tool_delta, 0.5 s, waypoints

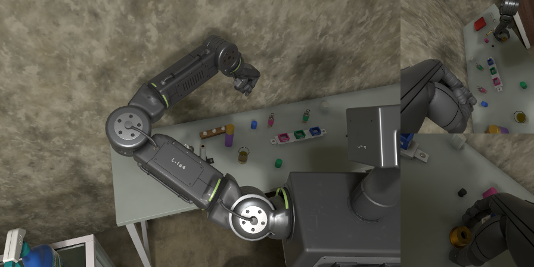R 628 1006 731, 0 100 0, 20 0 98, 44, tips 13 11 105, 20 69 106, 5 67 105, -8 34 55, -18 33 50. L 135 647 679, 0 100 0, -85 0 -53, 0, tips 17 -37 67, 14 -40 105, 5 -37 63, -8 -34 56, -18 -33 50. Base. Camera 1902, 0 78 63, 100 0 0

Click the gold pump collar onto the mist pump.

R500500500500500500498t500500500i500498500m500499500r500500501l500500501 L500500500500500500500t500500500i500500501m500500501r500500500l501500500 B500500500
